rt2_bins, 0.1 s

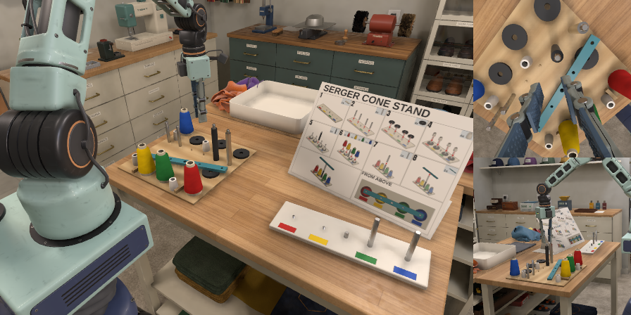R 526 149 181, 0 -1 -100, -53 -84 0, 30. Base. Camera -137 -479 597, 67 50 -54, 58 -81 -3

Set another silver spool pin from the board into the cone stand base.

0 131 150 127 128 128 128 200 128 128 128
